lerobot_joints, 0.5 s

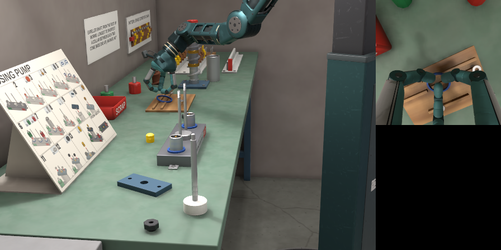R joints 4 32 55 46 -66 91, 633 43 42, 25 4 -97, -34 -93 -13, 13, tips 0 -15 136, 13 7 136, -13 7 137. Torso joints 737. Base. Camera -679 1354 477, 64 -71 -29, -75 -66 -3
{"j1.pos": 3.9, "j2.pos": 32.4, "j3.pos": 55.1, "j4.pos": 45.5, "j5.pos": -66.5, "j6.pos": 91.5, "grip.pos": 9, "thumb_x.pos": 0.0, "thumb_y.pos": -15.4, "thumb_z.pos": 136.1, "index_x.pos": 12.9, "index_y.pos": 7.5, "index_z.pos": 136.3, "middle_x.pos": -12.6, "middle_y.pos": 7.2, "middle_z.pos": 136.6, "t1.pos": 737.4, "forward.pos": 0.0, "left.pos": 0.0, "turn_left.pos": 0.0}

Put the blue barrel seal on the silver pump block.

{"j1.pos": 3.7, "j2.pos": 35.5, "j3.pos": 44.2, "j4.pos": 48.5, "j5.pos": -60.7, "j6.pos": 84.8, "grip.pos": 9, "thumb_x.pos": 0.0, "thumb_y.pos": -15.4, "thumb_z.pos": 136.2, "index_x.pos": 13.2, "index_y.pos": 7.5, "index_z.pos": 136.5, "middle_x.pos": -12.8, "middle_y.pos": 7.3, "middle_z.pos": 136.7, "t1.pos": 737.4, "forward.pos": -0.2, "left.pos": 0.0, "turn_left.pos": 0.0}
